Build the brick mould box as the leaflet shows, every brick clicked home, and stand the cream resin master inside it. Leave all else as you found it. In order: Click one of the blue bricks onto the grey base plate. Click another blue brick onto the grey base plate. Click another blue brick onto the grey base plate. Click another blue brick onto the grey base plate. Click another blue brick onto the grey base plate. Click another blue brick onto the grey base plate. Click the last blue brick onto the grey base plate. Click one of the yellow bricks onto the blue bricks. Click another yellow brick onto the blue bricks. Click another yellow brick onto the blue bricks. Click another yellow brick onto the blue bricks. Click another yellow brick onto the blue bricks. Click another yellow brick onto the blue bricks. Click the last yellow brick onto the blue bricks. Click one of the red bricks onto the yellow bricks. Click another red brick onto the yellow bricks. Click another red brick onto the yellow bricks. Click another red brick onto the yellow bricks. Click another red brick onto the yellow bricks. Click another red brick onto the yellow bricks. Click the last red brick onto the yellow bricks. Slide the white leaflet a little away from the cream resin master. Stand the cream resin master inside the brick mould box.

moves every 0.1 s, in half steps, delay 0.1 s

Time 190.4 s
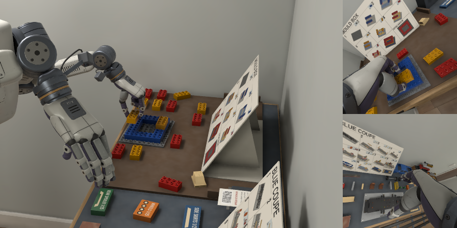C527 R459624451500600500577500436096t515488623i521606624m504606625r487607622l472604602e364591435 L468691634500600500402500521014t516473624i517433625m506455562r490457556l478458551e368667653

L500518500
hold
hold
hold
L499506498502498499500
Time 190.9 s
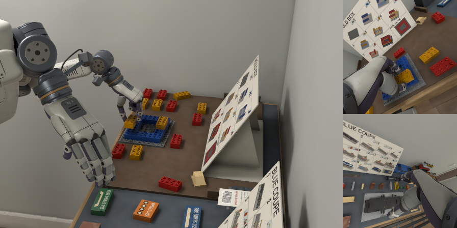C527 R459624451500600500577500436096t515488623i521606624m504606625r487607622l472604602e364591435 L467694633500600500402500521014t516473624i517433625m506455562r490457556l478458551e366668651

L499514496503498497500
L499520496
L499524498
L500522503500498500500
L501516502
